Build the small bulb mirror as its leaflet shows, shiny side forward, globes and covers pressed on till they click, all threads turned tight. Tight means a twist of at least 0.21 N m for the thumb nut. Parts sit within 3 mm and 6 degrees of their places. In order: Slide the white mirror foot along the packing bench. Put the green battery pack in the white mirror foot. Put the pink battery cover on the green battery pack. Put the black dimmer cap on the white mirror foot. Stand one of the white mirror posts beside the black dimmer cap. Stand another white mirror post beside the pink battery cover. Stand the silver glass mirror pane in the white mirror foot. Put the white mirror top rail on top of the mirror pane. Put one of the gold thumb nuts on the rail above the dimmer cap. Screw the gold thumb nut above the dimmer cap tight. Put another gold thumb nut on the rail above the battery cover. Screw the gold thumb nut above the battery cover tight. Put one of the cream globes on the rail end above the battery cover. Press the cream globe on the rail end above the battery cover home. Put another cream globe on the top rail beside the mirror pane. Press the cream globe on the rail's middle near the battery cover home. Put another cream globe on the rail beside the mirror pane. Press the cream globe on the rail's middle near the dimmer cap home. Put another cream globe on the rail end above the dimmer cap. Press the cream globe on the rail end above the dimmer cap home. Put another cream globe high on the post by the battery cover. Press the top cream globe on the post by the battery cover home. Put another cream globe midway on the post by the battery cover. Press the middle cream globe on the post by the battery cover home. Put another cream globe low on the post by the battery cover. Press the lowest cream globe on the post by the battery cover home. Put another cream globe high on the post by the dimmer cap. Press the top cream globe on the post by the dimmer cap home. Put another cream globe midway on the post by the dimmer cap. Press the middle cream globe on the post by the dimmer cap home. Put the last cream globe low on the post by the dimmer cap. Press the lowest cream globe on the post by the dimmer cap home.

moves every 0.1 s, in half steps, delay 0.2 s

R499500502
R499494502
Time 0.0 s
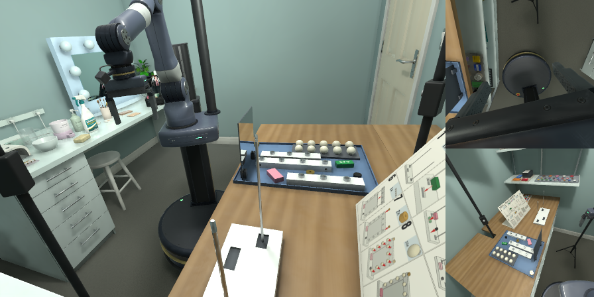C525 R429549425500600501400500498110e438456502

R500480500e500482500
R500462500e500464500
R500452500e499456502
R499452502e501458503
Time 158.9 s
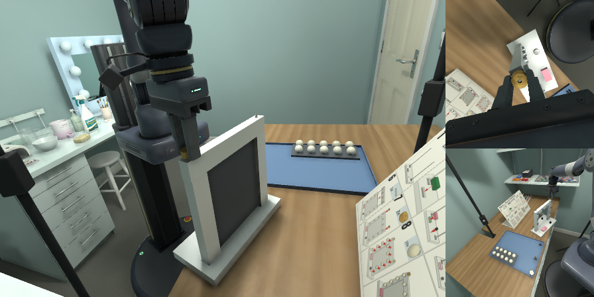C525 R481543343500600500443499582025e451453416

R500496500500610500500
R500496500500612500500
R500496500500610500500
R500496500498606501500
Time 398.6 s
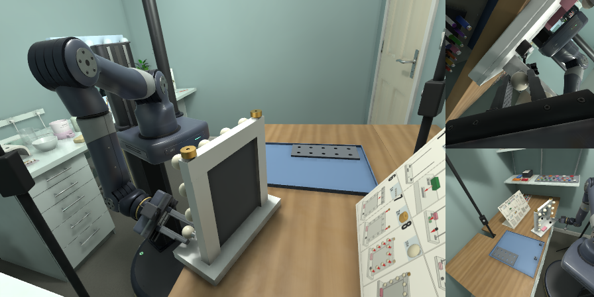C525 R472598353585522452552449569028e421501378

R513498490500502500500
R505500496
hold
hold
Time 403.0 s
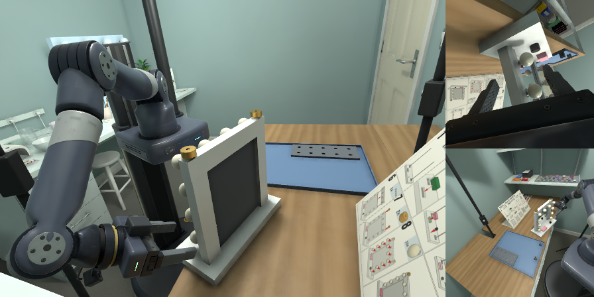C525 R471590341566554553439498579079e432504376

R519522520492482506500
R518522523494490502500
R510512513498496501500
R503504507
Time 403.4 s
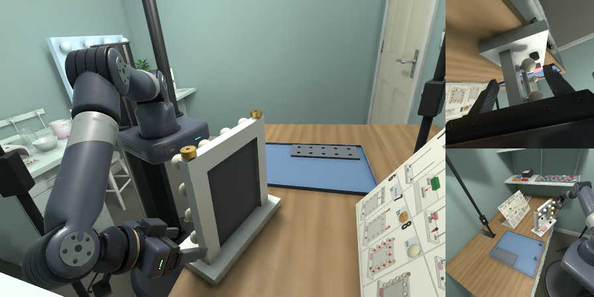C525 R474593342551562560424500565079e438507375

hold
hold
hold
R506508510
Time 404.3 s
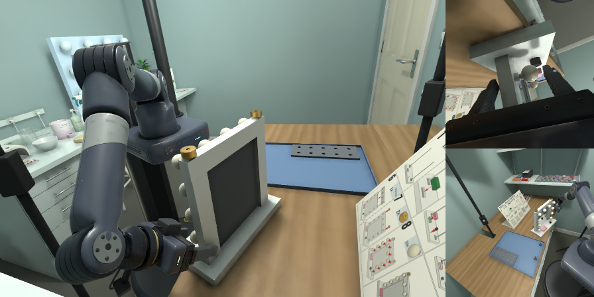C525 R478598347549562560422501563079e441506376

hold
hold
hold
R499498503500500500500
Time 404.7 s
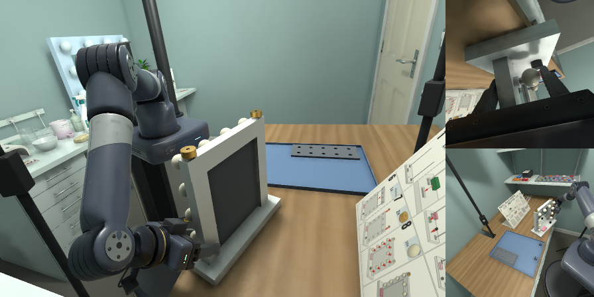C525 R479600348549563560422501563066e442506376

hold
R499498503500502500500
R497498503501502502500
R497496503502500504500
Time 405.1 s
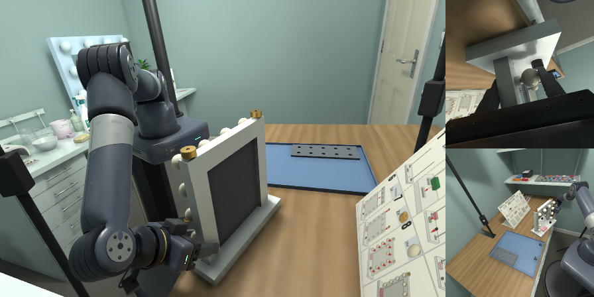C525 R479600348549563561422500562063e443507376

R497496503502500504500
R497496503504500505500
hold
R497496503501500502517
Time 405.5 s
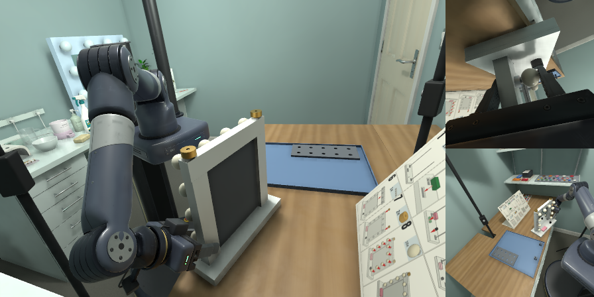C525 R479600348548563562422498563062e443507376

hold
R499498503
hold
hold
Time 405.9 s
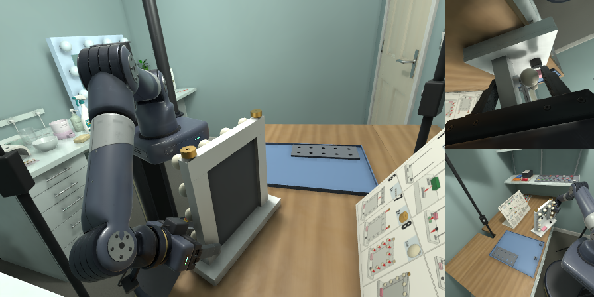C525 R479599349547563562422497563076e443507376

hold
R483476481
R465456462
R451456470
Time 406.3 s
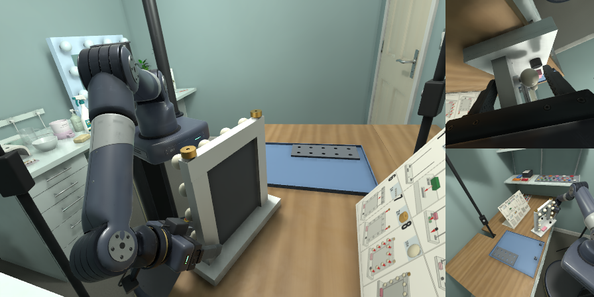C525 R479599348547563562422496562079e443507376

R446466490
R439476514
R433486536
R435488548
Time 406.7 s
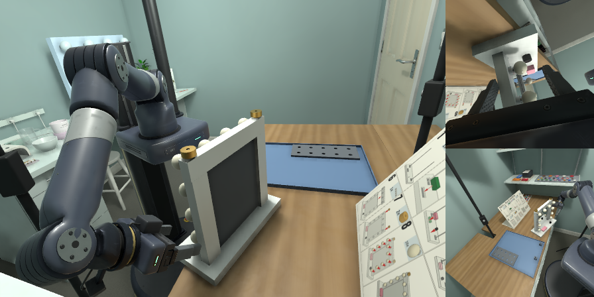C525 R468590343547563562422496563079e437505376

R438488556500500500500
R440488559
R442488558
R444488560
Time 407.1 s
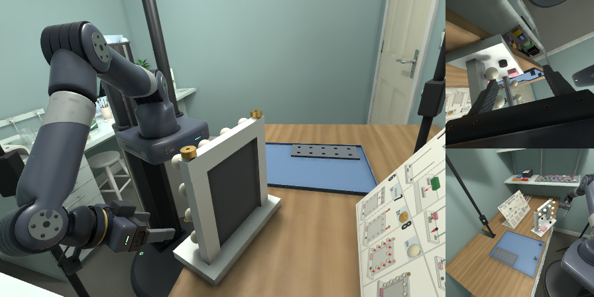C525 R454588353547563562422497563079e429495379

R447488556
R467492535
hold
hold
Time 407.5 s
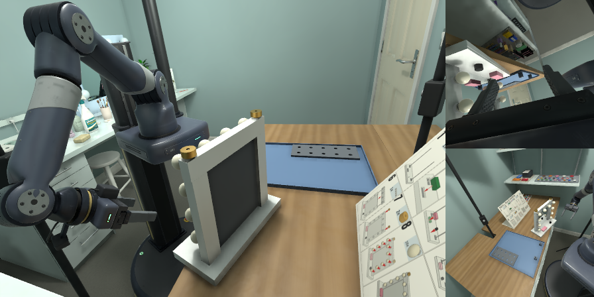C525 R442586365548563562422497563079e422486384

R501498502
hold
hold
hold
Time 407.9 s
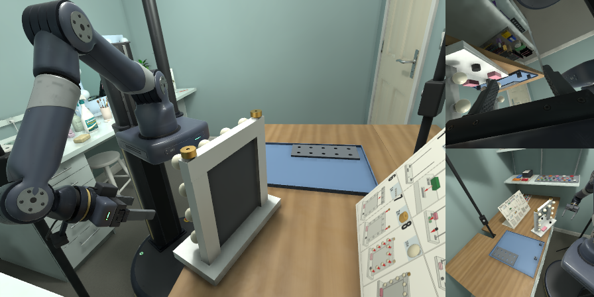C525 R442585366547563562422496563079e421485385

hold
hold
hold
hold
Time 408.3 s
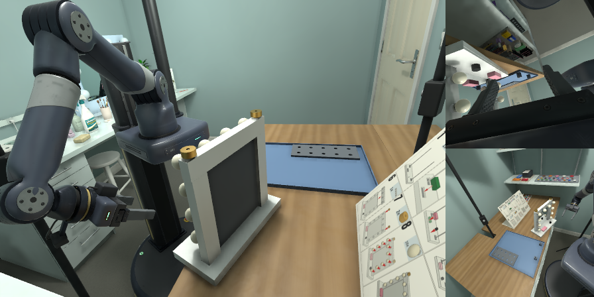C525 R442585366547563562422496563079e421485385

hold
hold
hold
hold
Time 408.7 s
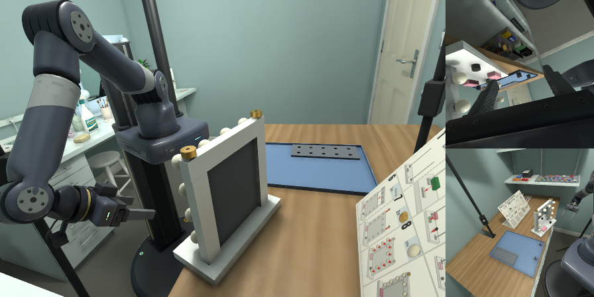C525 R442585366547563562422496563079e421485385

done
